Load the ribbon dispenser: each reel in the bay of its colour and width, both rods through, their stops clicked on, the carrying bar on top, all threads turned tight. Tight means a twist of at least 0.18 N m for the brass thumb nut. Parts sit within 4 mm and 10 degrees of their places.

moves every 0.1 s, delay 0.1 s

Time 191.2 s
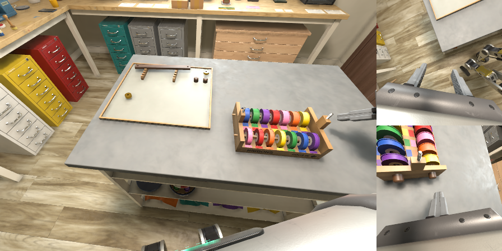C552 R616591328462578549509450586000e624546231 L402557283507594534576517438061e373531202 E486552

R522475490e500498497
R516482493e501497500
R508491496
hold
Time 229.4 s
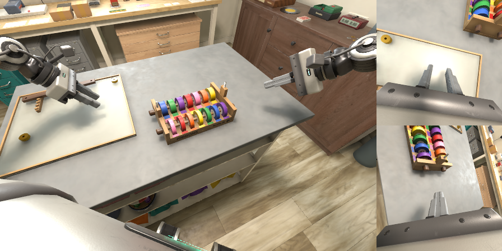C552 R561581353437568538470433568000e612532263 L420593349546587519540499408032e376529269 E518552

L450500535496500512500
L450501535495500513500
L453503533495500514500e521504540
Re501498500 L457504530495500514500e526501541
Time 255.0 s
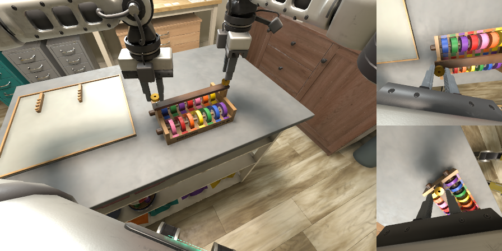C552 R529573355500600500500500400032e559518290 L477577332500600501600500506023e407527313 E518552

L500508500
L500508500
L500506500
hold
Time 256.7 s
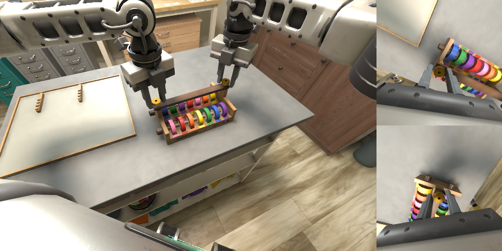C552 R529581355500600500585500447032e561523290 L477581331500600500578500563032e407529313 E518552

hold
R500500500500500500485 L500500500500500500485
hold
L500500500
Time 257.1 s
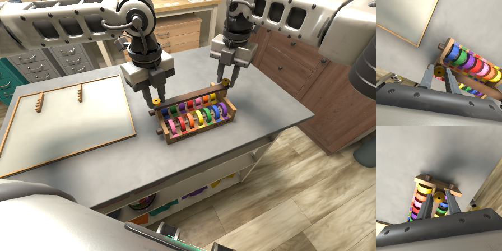C552 R529581355500600500585500447025e561523290 L477581331500600500577500563024e407529313 E518552

hold
R500500500500504500500 L500500500500504500500
R500500500500524500490 L500500500500524500490
R500500500500546500500 L500500500500546500500e498498499
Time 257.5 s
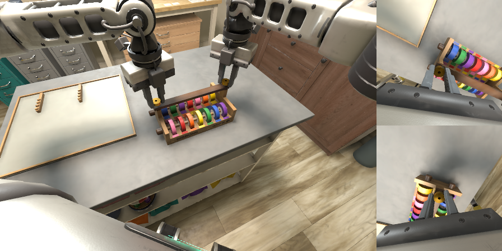C552 R529581355500600500580500441025e561523290 L477581332500600500582500557024e407529313 E518552

R500500500500555500500 L500500500500555500500
R500500500500557500500 L500500500500557500500
R500500500500557500500 L500500500500557500500
R500500500500557500500 L500500500500557500500
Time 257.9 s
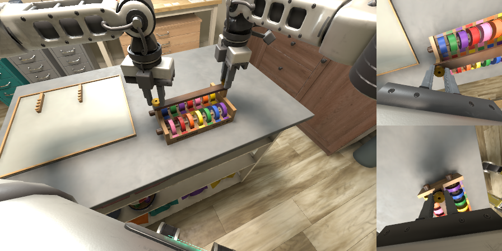C552 R529581355500600500499500400025e561523290 L477581332500600500595500468024e407529313 E518552

R500500500500557500500 L500500500500557500500e500499500
R500499500500557500500 L500500500500557500500
R500499500500557500500 L500500500500557500500
R500499500500557500500 L500500500500557500500
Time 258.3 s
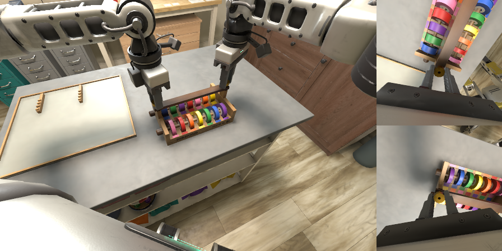C552 R529582355500600500430500428025e561522290 L477581332500600500546500411024e407530312 E518552

R500499501500557500500 L500500500500557500500e500499501
R500499501500557500500 L500500500500557500500
R500499501500557500500 L500500500500557500500
R500499501500557500500 L500500500500557500500
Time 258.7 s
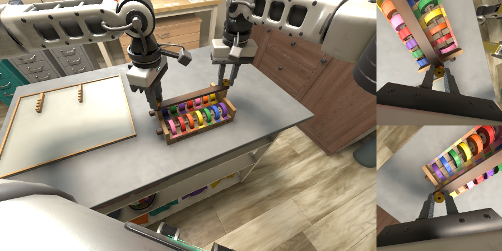C552 R529581355500600500400500507025e561521290 L477581332500600500461500408023e407530313 E518552

R501499501500557500500 L500500500500557500500
R501499501500557500500 L500500500500557500500e500498501
R501499501500557499500e497494498 L500500500500557500500
R501499500500557499500 L500500500500557500500
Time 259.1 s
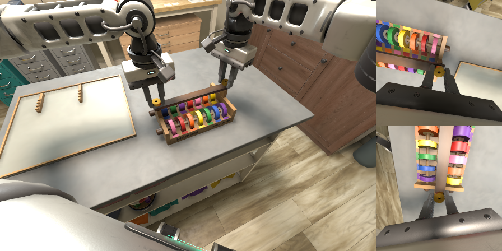C552 R529581355500600500450500587025e560520290 L477581332500600500402500481023e407530313 E518552

R501499500500557500500 L500500500500557500500
R501499500500557500500 L500500500501557500500
R501499500500557499500 L500499500501557500500e500499501
R501499500500553499500 L500499500500553500500
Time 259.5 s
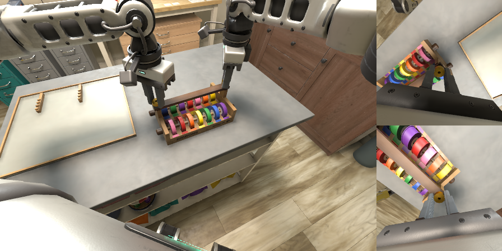C552 R529581355500600500534500594025e560518290 L477581331500600500422500563023e407530312 E518552

R501499500500533500500 L500499500500533500500
R501499500500512500500 L500499500500512500500
hold
hold
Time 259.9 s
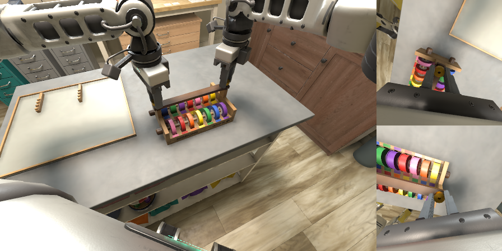C552 R529581355500600500561500580025e559518290 L477581331500600500444500583023e407530312 E518552

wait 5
R501499500500500500510 L500498500500500500510
R501499500500500500507 L500498500500500500509
hold
hold
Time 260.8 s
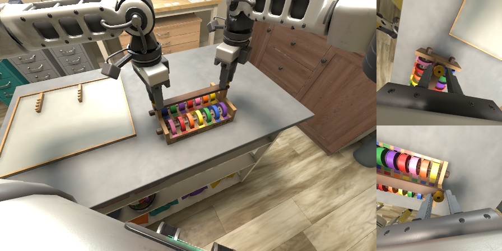C552 R529581355500600500561500579032e559518290 L477580332500600500444500583032e407530313 E518552

R499501499500487500500 L500501500500487500500
R499500499500464500500 L500501500500465500500
R500500500500450500500 L500500500500450500500e500498501
R500500500500446500500 L500500500500445500500
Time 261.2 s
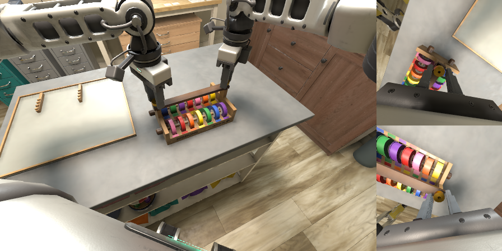C552 R529581355500600500529500596032e560518290 L477581332500600500419500559032e407530313 E518552

R500500500500445500500 L500500500500445500500
R500500500500444499500 L500500499500445500500
R500500500500445500500 L500500500500445500500e500498501
R500500500500445500500 L500500500500445500500
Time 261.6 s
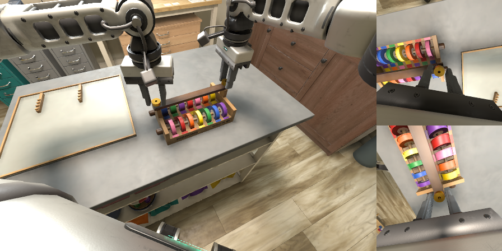C552 R529581355500600500448500585032e560520290 L477581331500600500402500478032e407530313 E518552

R500500500500445500500 L500500500500445500500
R500500500500445500500 L500500500500445500500
R500500500500445500500e500501500 L500500500500445500500e500497500
R500500500500445500500 L500500500500445500500
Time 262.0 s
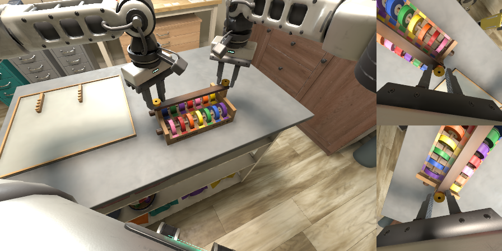C552 R529581355500600500402500518032e560521290 L477581332500600500451500413032e407529313 E518552

R500500500500445500500 L500499500500445500500
R500500500500445500500 L500500500500444499500
R500500500500445500500 L501500500500444500500
R500500500500445500500 L500500500500445500500e501498500
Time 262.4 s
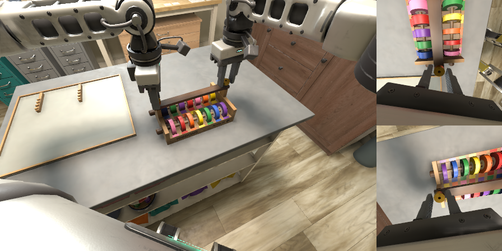C552 R529581355500600500421500438032e561521290 L477580332500600500534500406032e407529313 E518552

R501500500500445500500 L500500500500445500500
R500500500500444500500 L500500500500445500500
R500500500500444500500 L500500500500445500500
R500500500500445500500 L500500500500445500500e499497499
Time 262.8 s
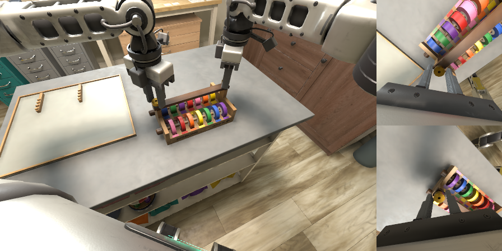C552 R529581355500600500495500400032e561522290 L477580332500600500593500463032e407529313 E518552

R500500500500445500500 L500500500500445500500
R500500500500445500500 L500500500500445500500
R500500500499445500500 L500500500500445500500
R500500500500445500500 L500500500500445500500
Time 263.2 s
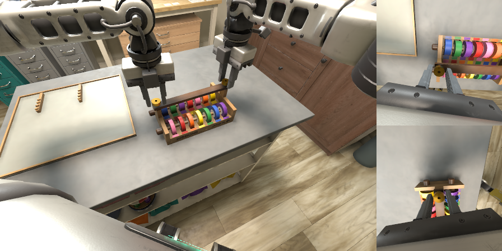C552 R529581355500600500571500430032e561523290 L477580332500600500590500544032e407528313 E518552

R499500500500445500500 L500500500500445500500
R500500500500445500500 L500500499500445500500e501497500
R499500500500457500500 L500500500500457500500
R500500500500480500500 L500500500500480500500
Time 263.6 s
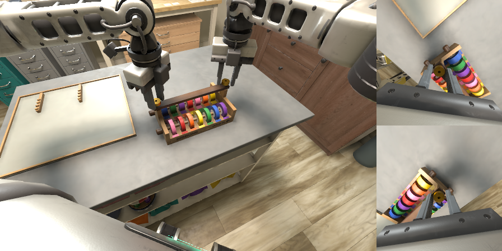C552 R529581355500600500600500496032e561524290 L477581331500600500536500593032e407528312 E518552

hold
hold
L500500500500500500500
hold
R501500501500500500485 L500500500500500500485
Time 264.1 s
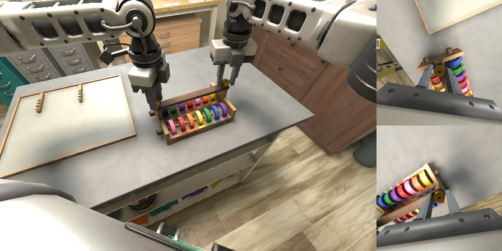C552 R529581355500600500599500514032e561524290 L477581331500600500519500598032e407528313 E518552

hold
R500500500
hold
R500500500500513500500 L500500500500513500500
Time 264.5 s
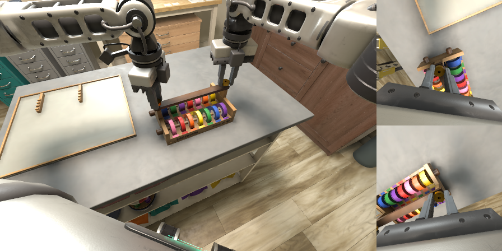C552 R529581355500600500599500514025e561524290 L477581331500600500519500598023e407528313 E518552

R500500500500535500500 L500500500500535500490
R500500500500550500500 L500500500500550500500
R500500500500554500500 L500500500500554500500
R500500500500555500500 L500500500500555500500e501499500
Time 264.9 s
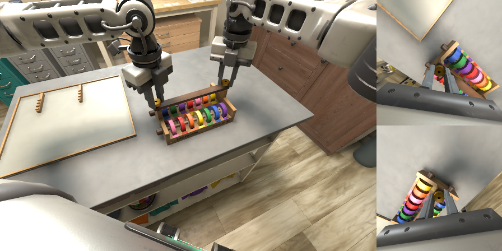C552 R529581355500600500591500459025e561524290 L477581331500600500568500573023e407529312 E518552

R500500500500555500500 L500500500500555500500
R500500500500555500500 L500500500500555500500
R500500500500555500500 L500500500500555500500
R500500500500555500500 L500500500500555500500
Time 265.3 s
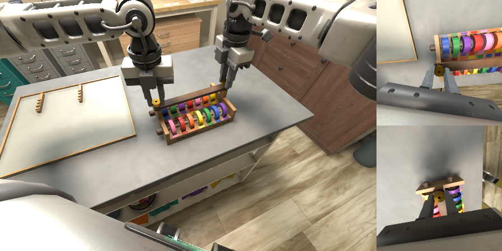C552 R529581355500600500520500402025e561523290 L477581331500600500599500487023e407529312 E518552

R500500500500555500500e499499500 L500500500500556500500e500497500
R500500500500555500500 L500500500500556500500
R500500500500555500500e498495500 L500500500500555500500
R500500500500556500500 L500500500501555500500
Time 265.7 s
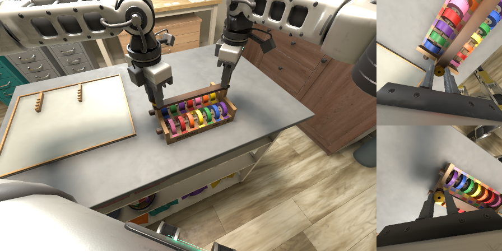C552 R529581355500600500440500420025e561522290 L477580331500600500556500417023e407528312 E518552

R500500500500556500500 L500500500500555500500
R500500500500555500500 L500500500500555500500
R500500500500555500500 L500499500500555500500
R500500500500555500500 L500499500500555500500e500499500
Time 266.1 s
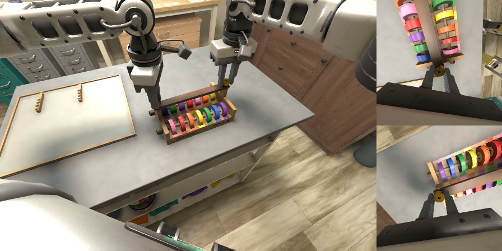C552 R529581355500600500400500492025e560521290 L477580331500600500475500403023e407529313 E518552

R500500500500555500500 L500499500500555500500
R500500500500555500500 L500499500500556500500
R500499500500555500500 L500499500500556500500
R500499500500555500500 L500499500500555500500e500499501
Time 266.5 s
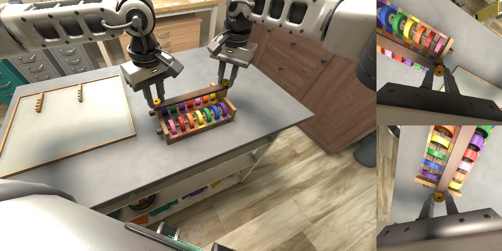C552 R529581355500600500428500569025e560520290 L477581332500600500411500455023e407530313 E518552

R500499500500555500500 L500499499500555500500
R500499500500555500500 L500499499500555500500
R500499500500555500500 L500499499500555500500
R500499500500555500500 L500499499500555500500e500498501
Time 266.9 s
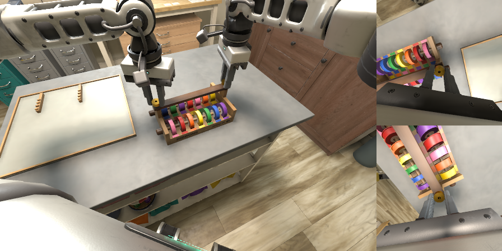C552 R529581355500600500504500600025e560519290 L477581331500600500407500536023e407530313 E518552

R500499500500555500500 L500499500500555500500
R500499500500543500500 L500499500500543500500
R500499500500521500500 L500499500500520500500
L500499500500505500500
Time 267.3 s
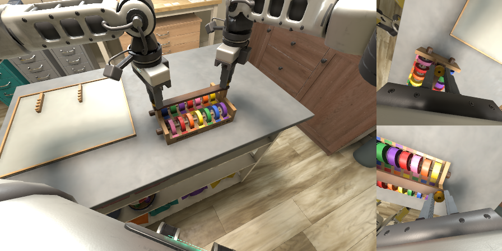C552 R529581355500600500560500580025e559518290 L477581332500600500443500582023e407530313 E518552

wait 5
R501498500
hold
hold
R500498500500500500510 L500499500500500500510
R500498500500500500507 L500499500500500500509
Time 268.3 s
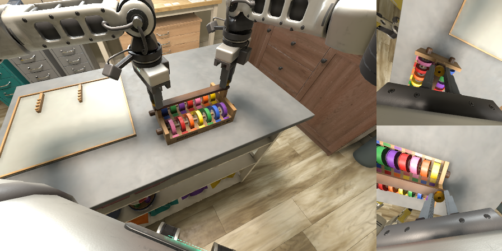C552 R529581355500600500560500580025e559518290 L477581331500600500444500583024e407530313 E518552

R500499499
hold
R500501500500487500500 L500501499500487500500
R500500500500465500500 L500500499500465500500
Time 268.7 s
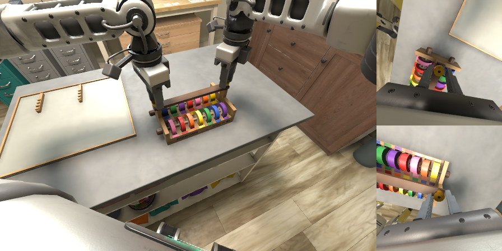C552 R529581355500600500558500582032e559518290 L477581332500600500442500581032e407530313 E518552

R500500500500450500500 L500500500500450500500e499498500
R500500500500446500500 L500500500500446500500
R500501500500445500500 L500500500500445500500
R499501500500444500500 L500500500500445500500
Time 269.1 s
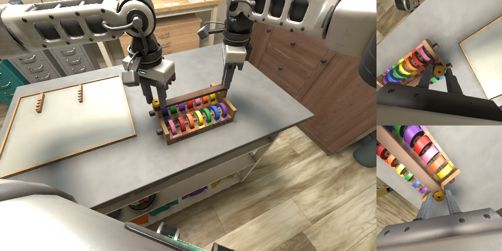C552 R529581355500600500498500600032e560519290 L477581331500600500405500530032e407530313 E518552

R500500500500445500500e500501500 L500500500500445500500e499498499
R500500500500445500500 L500500500500445500500
R500499500500445500500 L500500500500445500500
R500500500500445500500 L500500500500445499500
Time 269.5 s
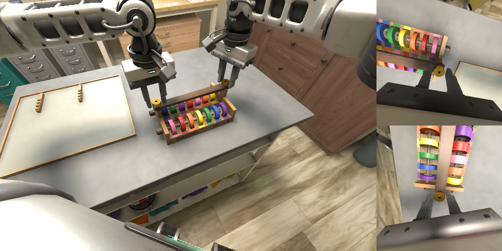C552 R529581355500600500417500556032e560520290 L477581331500600500420500440032e407529313 E518552

R500500500500445500500 L500500500500444500500
R499500500500445500500e500501500 L500500500500444500500e500497500
R500500500500445500500 L500500500500445500500
R500500500500445500500 L500500500500445500500
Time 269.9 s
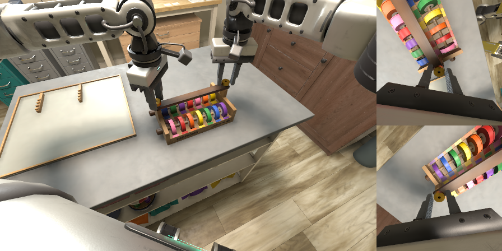C552 R529581355500600500403500475032e560521290 L477581331500600500492500400032e407529313 E518552

R500500500500445500500 L500500500500445500500
R500500500500445500500 L500500500500445500500
R501500500500445500500e501500500 L500500500500445500500e500497500
R500500500500445500500 L500500500500445500500
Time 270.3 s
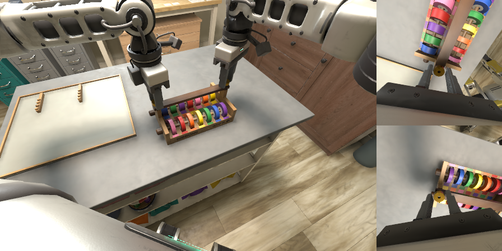C552 R529581355500600500454500411032e561521290 L477581331500600500569500428032e407529313 E518552

R500500500500445500500 L500499500500445500500
R500500500499444500500 L500500500500445500500
R500500500499444500500 L500500500500445500500
R500500500500445500500 L500500500500445500500e501497500
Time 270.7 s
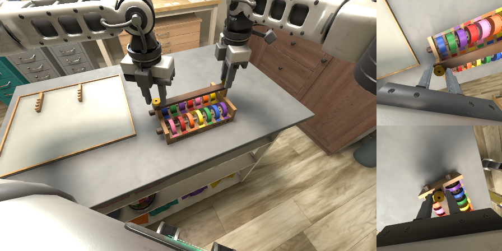C552 R529580355500600500527500404032e561522290 L477580332500600500600500493032e407529313 E518552

R500500500500445500500 L500500500500445500500
R500500500500445500500 L500500500500445500500
R500500500500445500500 L499500500500445500500
R500500500500445500500 L500500500500445500500
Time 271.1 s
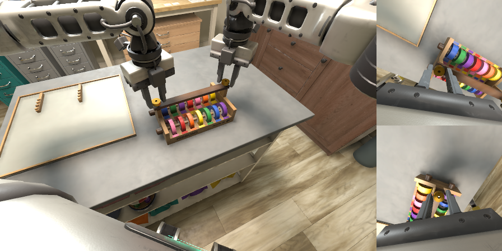C552 R529580355500600500594500466032e561523290 L477580332500600500563500577032e407528312 E518552

R500500500500458500500 L500500500500457500500
R500500500500480500500 L500500500500480500500
L500500500500495500500
hold
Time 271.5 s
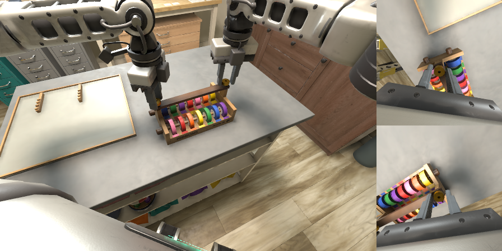C552 R529580355500600500599500515032e562523290 L477580332500600500519500598032e407529312 E518552

hold
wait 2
R500501500 L500501500
hold
R500501500
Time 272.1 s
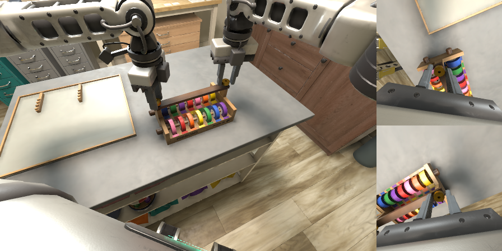C552 R529581355500600500599500514032e562523290 L477581331500600500519500598032e407529313 E518552

hold
hold
R500500500500500500485 L500500500500500500485
hold
hold
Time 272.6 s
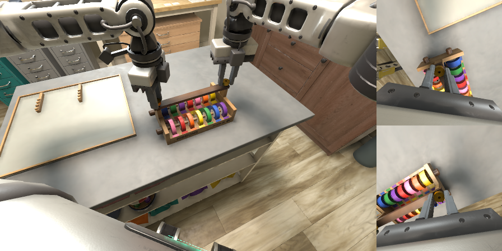C552 R529581355500600500599500514025e561524290 L477581332500600500519500598023e407529312 E518552

hold
R500500500500504500500 L500500500500504500500e501496500
R500500500500523500490 L500500500500523500490
R500500500500544500500 L500500500500544500500
